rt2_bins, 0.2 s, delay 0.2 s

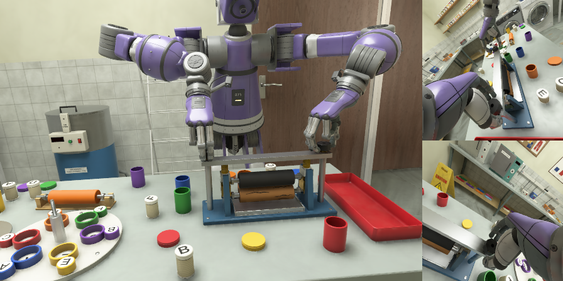R 533 -152 974, -1 1 -100, 100 -7 -1, 44, tips 15 17 124, 24 77 125, 6 76 125, -10 40 66. L 533 142 973, 0 1 -100, -36 93 1, 44, tips 15 -17 124, 24 -76 125, 6 -76 125, -10 -40 66. Base. Camera 1190 -167 1190, -96 4 -28, 6 100 -5

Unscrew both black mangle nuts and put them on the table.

0 128 127 128 127 128 48 138 128 128 128 128 128 128 128 128 128 128 128 128 128 128 128 128 129 48 138 128 128 128 128 128 128 128 128 128 128 128 128 128 128 128
